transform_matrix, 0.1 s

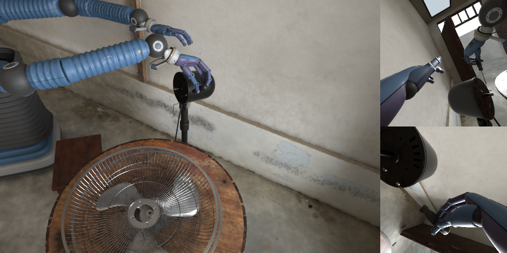R 1077 -691 950, 32 -65 -69, 91 42 2, 22, tips 15 23 145, 24 60 142, 6 61 143, -10 60 138. L 1035 -393 938, 25 -64 -72, -71 39 -59, 0, tips 62 -120 84, 33 -128 136, -18 -139 134, -20 -125 135. Camera 764 -1476 1616, 23 65 -73, 96 -29 5
right matrix: -0.273 0.908 0.319 1.077 0.630 0.419 -0.654 -0.691 -0.728 0.023 -0.686 0.950; gripper: 0.022; thumb: 0.015 0.023 0.145; index: 0.024 0.060 0.142; middle: 0.006 0.061 0.143; ring: -0.010 0.060 0.138
left matrix: -0.662 -0.706 0.252 1.035 -0.660 0.389 -0.643 -0.393 0.356 -0.592 -0.723 0.938; gripper: 0.000; thumb: 0.062 -0.120 0.084; index: 0.033 -0.128 0.136; middle: -0.018 -0.139 0.134; ring: -0.020 -0.125 0.135

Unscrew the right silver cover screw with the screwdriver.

right matrix: -0.231 0.866 0.443 1.070 0.649 0.476 -0.594 -0.695 -0.725 0.150 -0.672 0.949; gripper: 0.007; thumb: 0.017 0.054 0.142; index: 0.021 0.043 0.136; middle: 0.006 0.053 0.140; ring: -0.010 0.057 0.136
left matrix: -0.662 -0.706 0.251 1.034 -0.659 0.389 -0.643 -0.394 0.356 -0.591 -0.723 0.939; thumb: 0.062 -0.121 0.084; index: 0.033 -0.127 0.137; middle: -0.020 -0.136 0.135; ring: -0.018 -0.126 0.135
